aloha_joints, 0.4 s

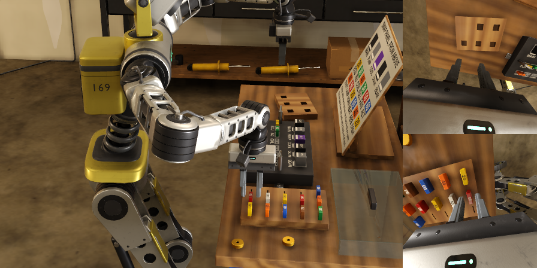R joints 108 78 -119 133 -95 79 -27, 308 -289 53, 0 0 -100, -99 13 0, 26. L joints 109 60 -101 94 -81 94 -154, 460 327 168, 0 0 -100, -13 -99 0, 39. Torso joints 428. Base. Camera 160 -1653 913, 2 89 -46, 100 -2 0
[1.895, 1.042, -1.765, 1.638, -1.406, 1.646, -2.688, 0.35, 1.886, 1.355, -2.079, 2.324, -1.659, 1.382, -0.477, 0.23, 0.428, 0.000, 0.000, 0.000]

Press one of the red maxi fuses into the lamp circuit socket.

[1.895, 1.042, -1.765, 1.638, -1.406, 1.646, -2.688, 0.35, 1.845, 1.344, -2.097, 2.314, -1.702, 1.341, -0.469, 0.23, 0.428, 0.000, 0.000, 0.000]
